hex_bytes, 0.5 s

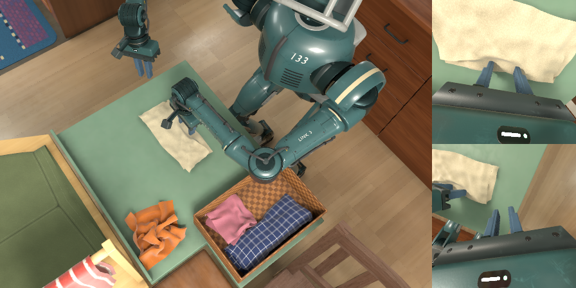R -176 1111 755, 9 96 -26, -92 18 36, 20. L -43 1199 617, 0 100 0, -61 0 79, 43. Base. Camera 1212, 4 91 42, 100 -4 0

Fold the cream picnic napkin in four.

800800800800800800D1D88180B74980080080099E800800800
